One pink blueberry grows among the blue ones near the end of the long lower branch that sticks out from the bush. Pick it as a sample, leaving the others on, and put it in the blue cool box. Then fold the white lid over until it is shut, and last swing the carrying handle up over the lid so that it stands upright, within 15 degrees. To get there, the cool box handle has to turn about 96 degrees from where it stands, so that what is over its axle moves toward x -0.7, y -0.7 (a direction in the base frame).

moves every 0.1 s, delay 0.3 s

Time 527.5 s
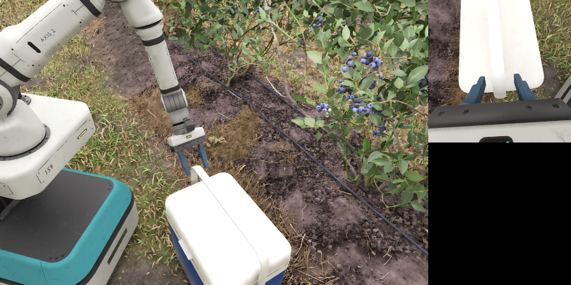C540 R486673420531582451414501448054e442536439

R489466517
R488461518
R489461517
R491467514
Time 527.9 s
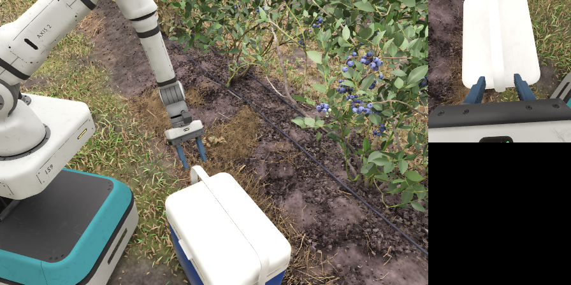C540 R484666424531582451414501448054e437530441

R494476510
R496484507
R498493503
hold
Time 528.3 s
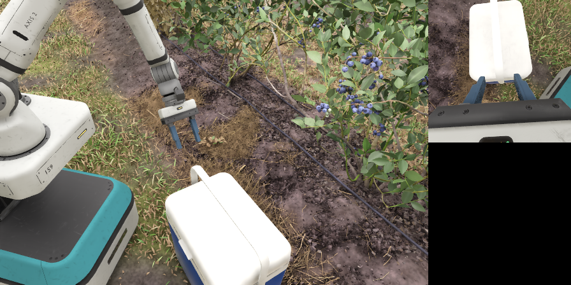C540 R479651430531582452415501448054e426519441

R500500500
hold
hold
hold
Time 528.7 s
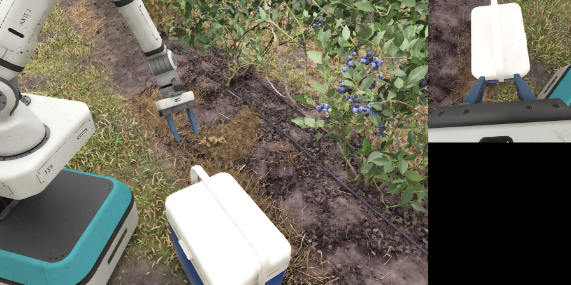C540 R478647432531582451414501448054e423516441

hold
hold
hold
hold
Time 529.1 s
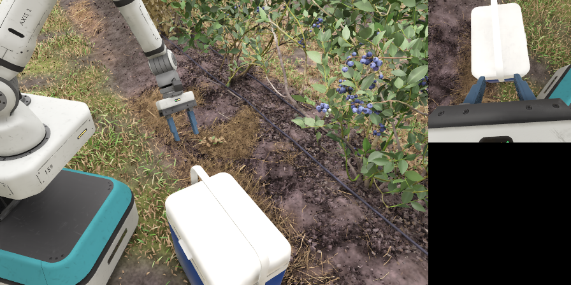C540 R478647432531582451414501448054e423516441

hold
hold
hold
hold
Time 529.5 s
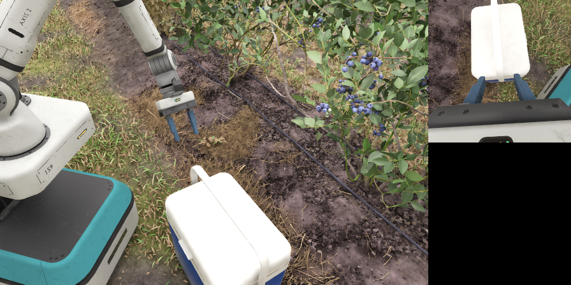C540 R478647432531582451414501448054e423516441

done
